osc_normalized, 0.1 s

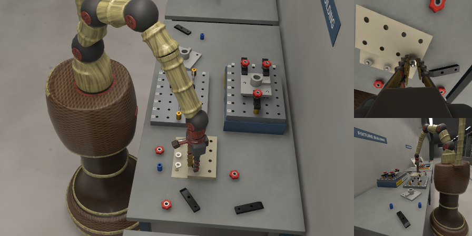R 486 -303 56, 0 1 -100, 38 -93 -1, 20. Base. Camera 494 -1280 1427, -5 67 -74, 100 8 0

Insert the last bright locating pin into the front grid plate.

[-0.017, 0.024, 0.052, 0.000, 0.000, 0.000, 0.83, 0.000, 0.000, 0.000]
